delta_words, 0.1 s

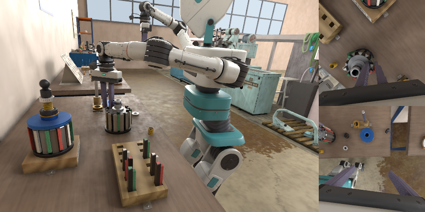R -98 70 1265, 0 100 0, -15 0 99, 128. L -227 306 829, 0 100 0, -96 0 26, 22. Base. Camera 419, 2 33 94, 100 -6 0

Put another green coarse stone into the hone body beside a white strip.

R right 0 L up 21 B500500500
